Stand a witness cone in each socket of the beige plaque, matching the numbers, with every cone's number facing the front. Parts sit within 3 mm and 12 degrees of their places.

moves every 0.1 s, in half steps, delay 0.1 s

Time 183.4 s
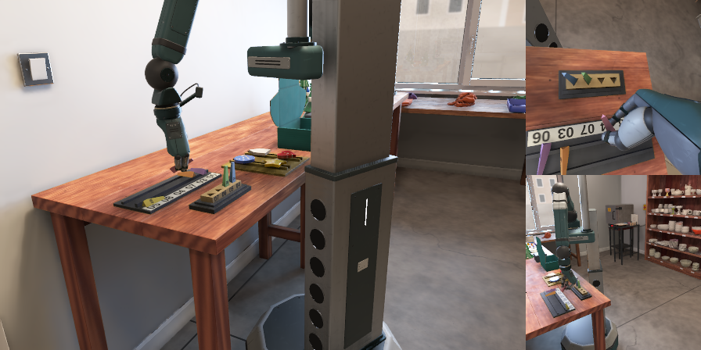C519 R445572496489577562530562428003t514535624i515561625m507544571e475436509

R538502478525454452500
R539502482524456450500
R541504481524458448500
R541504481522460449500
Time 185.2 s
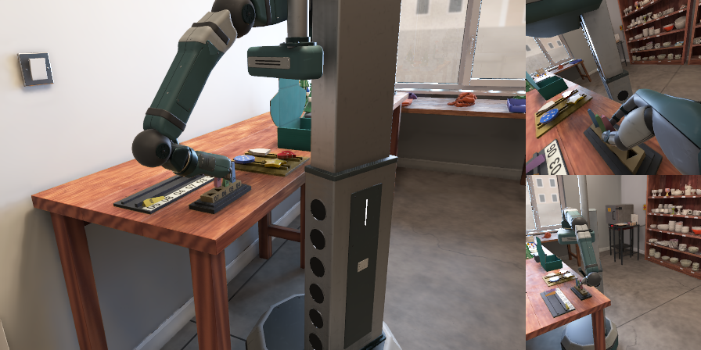C519 R468576484494556583599511499003t514535624i515561625m507544571e483484488

R502510501
R502512499499498498500
R500510500
R500508500
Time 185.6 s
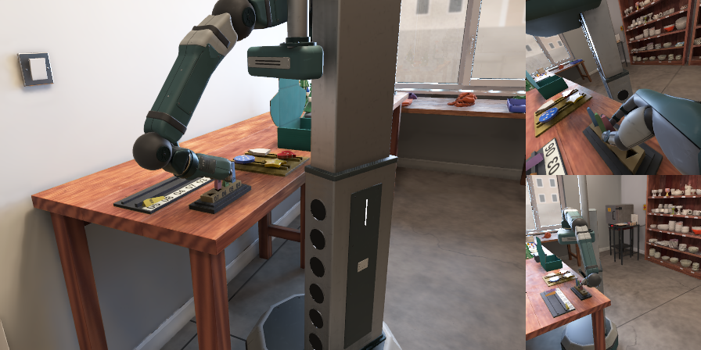C519 R468578484494556583599510500003t514535624i515561625m507544571e483486488

hold
hold
hold
R501504502
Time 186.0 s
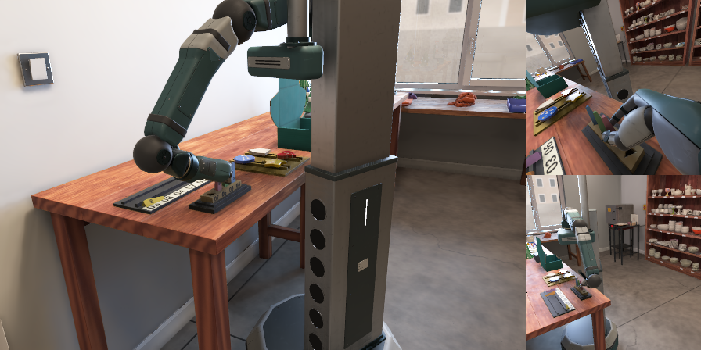C519 R468579484494556583599510500003t514535624i515561625m507544571e483487488

R501508502
R500510500
R500510500
Rt500501500i500499500
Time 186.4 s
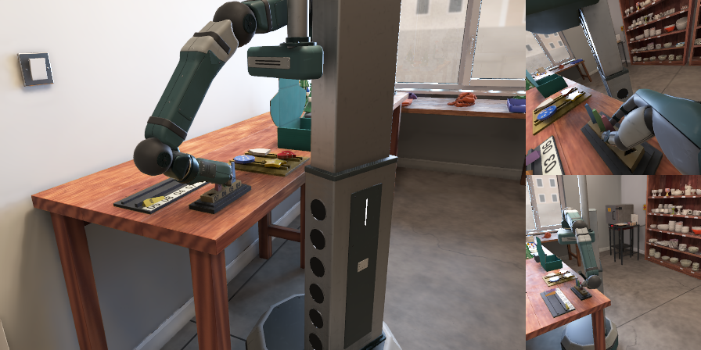C519 R468580484494556583599510500003t514535624i515561625m507544571e483489488

Rt500499500i500501500
R500500500t500497500i500503500
Rt500496500i500504500
hold
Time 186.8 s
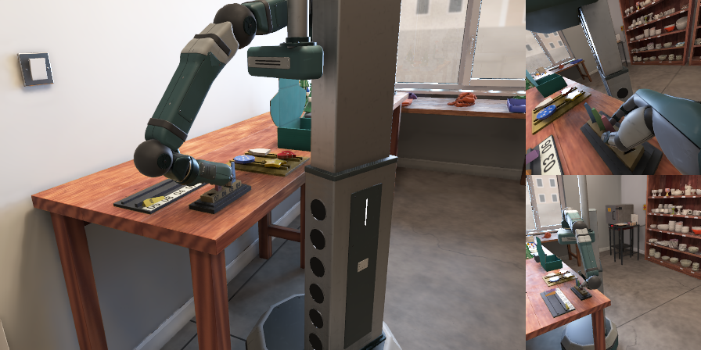C519 R468581484494556583599510500006t514533624i516563625m507544571e483490488

Rt501496500i500501500m500500502
Ri500501500
hold
Rm500500502
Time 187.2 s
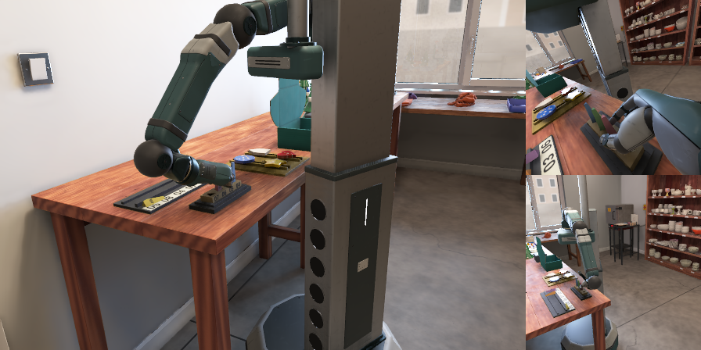C519 R468581484494556583599510500011t515528624i516566625m507544573e483490488

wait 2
R501496496t500487500i499512500
R502490491t500475500i499524500
R498484486499500504500t500477500i500523500
R494480479497502511500
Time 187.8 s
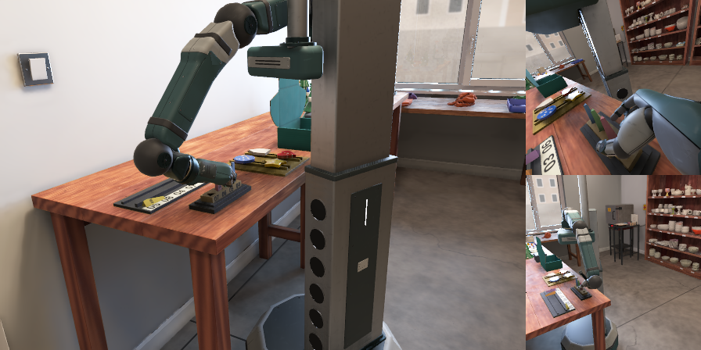C519 R468580483494556583599510500035t515513625i515582626m507544574e484489488

R487476474493508522500
R481476474488514534500
R470478481484522543500
R463484487480532551500
